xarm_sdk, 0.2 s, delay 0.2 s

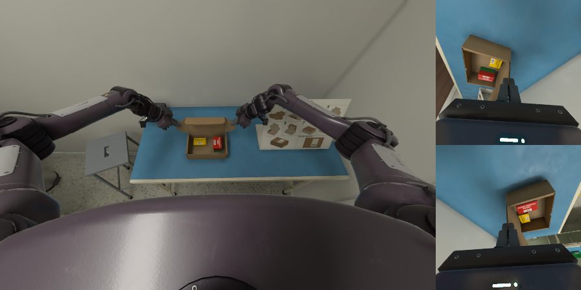R 588 -92 175, 17 52 -84, -96 28 -2, 2. L 587 198 175, 17 -52 -84, 96 29 2, 2. Base. Camera 122 -1 797, 48 -1 -88, -2 -100 0
right.set_servo_cartesian([588.0, -91.6, 175.2, -178.5, 33.0, -105.6])
right.set_gripper_position(17)
left.set_servo_cartesian([587.3, 197.8, 174.8, 178.6, 33.1, 106.0])
left.set_gripper_position(16)
base.move(0.0, 0.0, 0.0)

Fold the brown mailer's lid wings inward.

right.set_servo_cartesian([575.8, -85.4, 174.8, -178.8, 33.7, -123.7])
right.set_gripper_position(23)
left.set_servo_cartesian([575.9, 191.8, 174.6, 179.1, 33.7, 124.2])
left.set_gripper_position(24)
base.move(-0.1, 0.0, 0.0)
